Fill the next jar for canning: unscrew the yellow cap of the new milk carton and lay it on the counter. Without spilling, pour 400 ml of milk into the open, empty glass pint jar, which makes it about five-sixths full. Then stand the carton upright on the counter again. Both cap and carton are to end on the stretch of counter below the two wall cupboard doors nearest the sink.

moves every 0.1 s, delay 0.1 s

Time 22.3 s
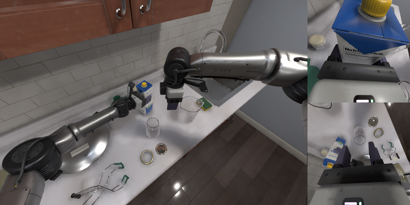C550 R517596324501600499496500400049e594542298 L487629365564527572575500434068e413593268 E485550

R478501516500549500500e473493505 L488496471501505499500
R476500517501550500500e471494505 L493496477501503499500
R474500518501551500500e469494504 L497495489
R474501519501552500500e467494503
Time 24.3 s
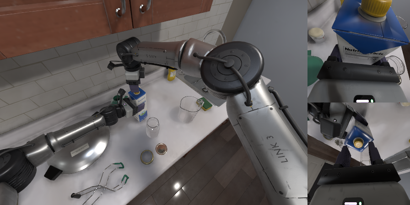C550 R479599351500600501503499600049e541541299 L480628352569526567570500428068e399593260 E485550

hold
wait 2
L500498502
hold
hold
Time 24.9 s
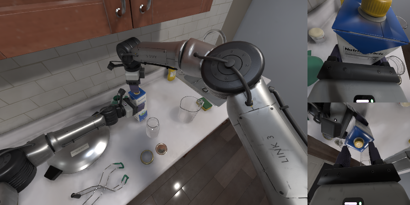C550 R479599351500600501503499600049e541540299 L480628353569526567570500428068e400593260 E485550

L499497500
hold
R500504501499502500500
R500511501499505500500
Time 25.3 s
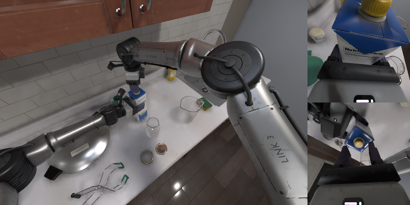C550 R479599351499600501503499600049e541541299 L480628353569526567570500428068e399593260 E485550

R500517500499505500500
R499517500500503500500
R500512501500501500492
R500505501 L500498501
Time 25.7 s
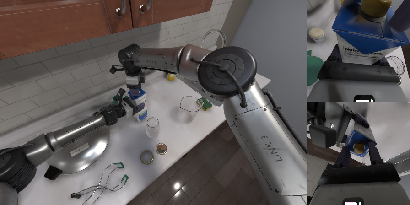C550 R478606351500600500509500600049e541543300 L480628353569526567570500428068e399592260 E485550

R500501500
hold
R500500501500500500492
hold
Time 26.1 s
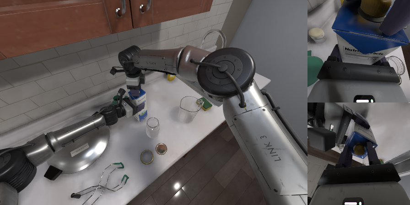C550 R478606351500600499509501600037e541544300 L480628353569526567570500428068e400593260 E485550

R500500500500500500492
R500499500
R500499500500500500492
hold
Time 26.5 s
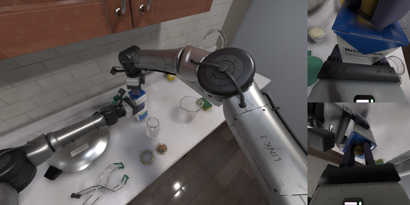C550 R479606351500600499509501600026e541544300 L480628353570526567569500428068e400593260 E485550

R500499500500500500492
hold
R500500500500496499500
R500500501500488499500
R500499500500477500500
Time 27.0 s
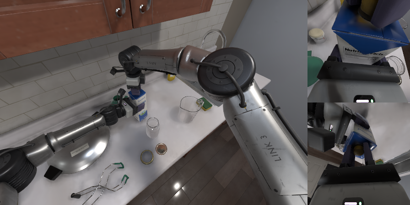C550 R479606351500600500507500600026e541544300 L480628353569526567570500428068e400593260 E485550

R500499500500466500500 L500498500500502500497
R500499500500456500500
R500499500500449500500
R500499501500445500500e502504502
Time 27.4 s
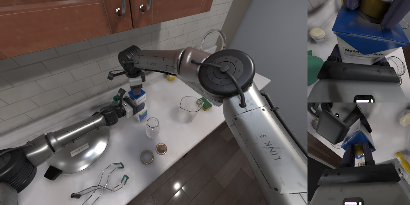C550 R478606351500600500464500593026e542546301 L480628353569526567570500428068e399593260 E485550

R500499501500445500500 L500498501500500499500
R500498501500445500500
R500499500500445500500
R500499501500445500500
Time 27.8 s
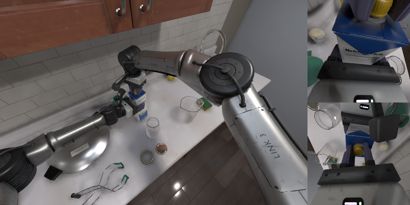C550 R479606351501600500408501538026e543548302 L480628353570526567569500428067e400592260 E485550

R499499501500445500500
R499498501500445500500
R500498500499445501500
R500498500499445501500
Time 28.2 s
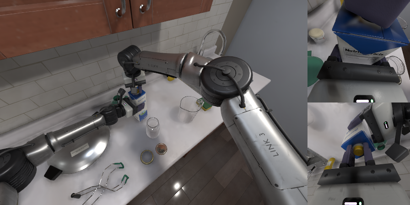C550 R478606351501600500409501459026e544551303 L480628353570526567569500428067e400593260 E485550

R500498501500445500500
R499498501500446500500e500502501
R499499500499446500500
R500498500499445500500
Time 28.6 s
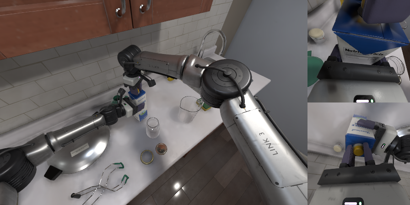C550 R479606351501600501466501406026e545553304 L480627353570526567569500428067e400592260 E485550

R500498500499445500500
R500498500499445500500
R499498500499445500500
R500498500499445500500
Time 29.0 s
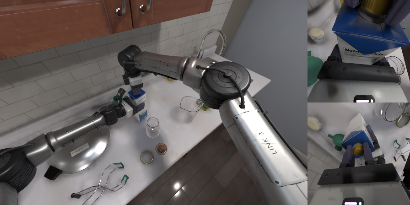C550 R479606351500600501545501411026e546555305 L480627353570526567569499428067e399592260 E485550

R500498500499445500500
R500498501499445500500e500501500
R500498501499445500500
R500497500500450500500
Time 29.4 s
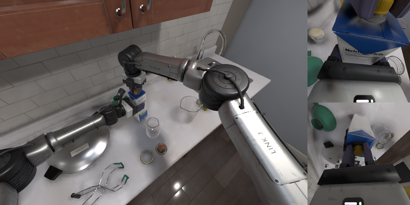C550 R479606351500600500596500471026e546557305 L480628353570526567569499428067e399593260 E485550

R500498500500458500500
R500498501500471500500
R499496501500487500500
R500495500
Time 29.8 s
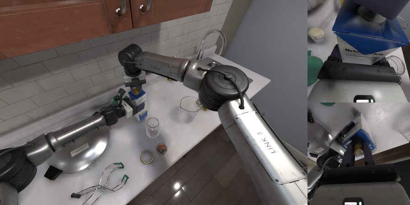C550 R479605351499600500595501531026e547558305 L480628353570526567569499428067e400593260 E485550

R500497500
hold
hold
R502488500500500499500
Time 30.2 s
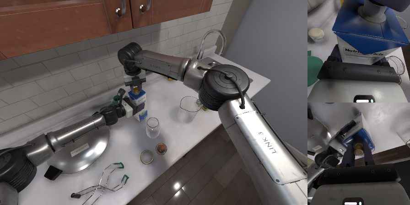C550 R479604351499600500594501534026e547557305 L480628353570526567569499428067e400593260 E485550

R506479497500501499500
R520482489500504499500
R536493480500506499500 L498498501
R547500474499507500500 L488499502501499500500
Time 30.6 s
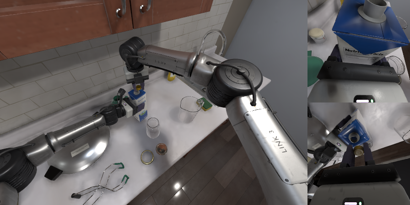C550 R484598348501600500595499530026e551554305 L480628353570526567569500428067e400593260 E485550

R551503470499508500500e565492497 L479498503502498502500
R552504469499509500500e564493493 L482496501506498505500
R553504469499510500500e562496489 L495495496510499508500
R554504469499510500500e560499486 L505496493511500510500
